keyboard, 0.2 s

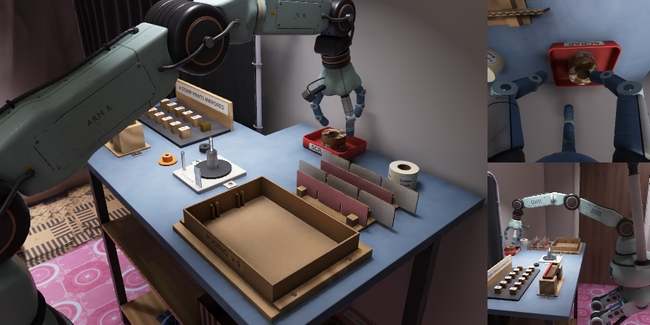R 221 393 930, 21 97 15, -11 -13 99, 73, tips 0 -45 146, 38 22 146, -38 22 146. Base. Camera 481, -1 47 88, 100 3 0

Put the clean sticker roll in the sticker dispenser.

> d25 r1 s36 e2
